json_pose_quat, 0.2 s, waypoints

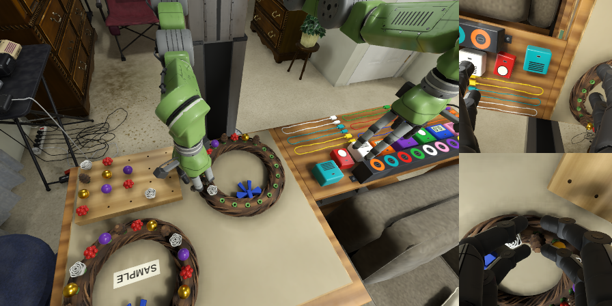R 552 -237 119, 1 1 -100, -89 -46 -1, 12, tips 19 -15 146, 18 13 146, -18 13 146, -18 -14 146. L 643 228 257, 0 0 -100, 19 -98 0, 126, tips 18 74 147, 18 -74 147, -18 -74 147, -18 74 147. Base. Camera 833 -258 627, -54 22 -81, 30 95 6
{"right": {"position": [0.552, -0.237, 0.119], "rotation": [0.004, -0.854, 0.521, -0.001], "gripper": 0.012, "thumb": [0.019, -0.015, 0.146], "index": [0.018, 0.013, 0.146], "middle": [-0.018, 0.013, 0.146], "ring": [-0.018, -0.014, 0.146]}, "left": {"position": [0.643, 0.228, 0.257], "rotation": [0.002, -0.995, -0.096, 0.000], "gripper": 0.126, "thumb": [0.018, 0.074, 0.147], "index": [0.018, -0.074, 0.147], "middle": [-0.018, -0.074, 0.147], "ring": [-0.018, 0.074, 0.147]}, "base": [0.000, 0.000, 0.000]}

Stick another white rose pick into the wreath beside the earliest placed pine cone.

{"right": {"position": [0.545, -0.286, 0.118], "rotation": [0.001, -0.849, 0.528, 0.000], "gripper": 0.020, "thumb": [0.019, -0.017, 0.146], "index": [0.018, 0.017, 0.146], "middle": [-0.018, 0.017, 0.146], "ring": [-0.018, -0.018, 0.146]}, "left": {"position": [0.644, 0.227, 0.257], "rotation": [-0.003, -0.996, -0.093, 0.002]}}
